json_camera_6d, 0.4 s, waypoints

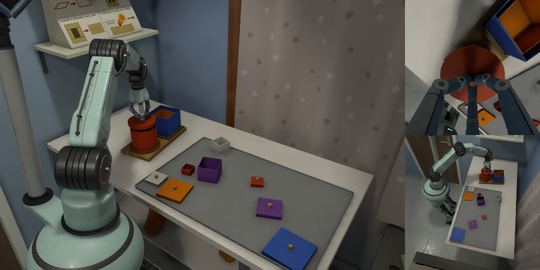R -285 -82 1507, 1 86 52, 98 10 -19, 8, tips 0 -12 146, 10 6 146, -10 6 146. Base. Camera 862, -2 -86 -51
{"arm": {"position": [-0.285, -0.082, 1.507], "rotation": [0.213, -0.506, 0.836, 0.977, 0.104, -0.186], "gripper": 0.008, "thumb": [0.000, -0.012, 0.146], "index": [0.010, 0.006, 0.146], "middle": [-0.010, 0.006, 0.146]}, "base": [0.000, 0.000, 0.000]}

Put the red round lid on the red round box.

{"arm": {"position": [-0.281, -0.067, 1.514], "rotation": [0.212, -0.498, 0.841, 0.977, 0.091, -0.193], "gripper": 0.000, "thumb": [0.000, 0.000, 0.139], "index": [-0.005, -0.003, 0.136], "middle": [0.005, -0.002, 0.136]}, "base": [0.000, 0.000, 0.000]}
